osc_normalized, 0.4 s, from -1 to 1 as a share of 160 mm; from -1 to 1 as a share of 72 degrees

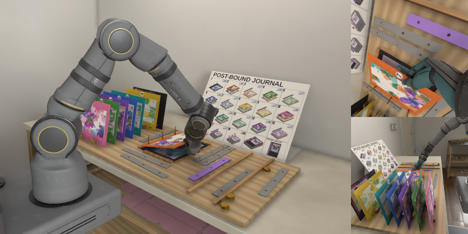R 489 -64 890, 44 87 -23, 6 -28 -96, 0, tips 13 35 104, 18 43 105, 3 42 105. Base. Camera -279 -631 1254, 75 60 -28, 64 -77 5

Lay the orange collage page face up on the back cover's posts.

[-0.001, 0.003, -0.009, -0.005, 0.001, 0.000, 1.00, 0.000, 0.000, 0.000, 0.000, 0.000, 0.000, 0.000, 0.000, 0.000, 0.000, 0.000, 0.000]
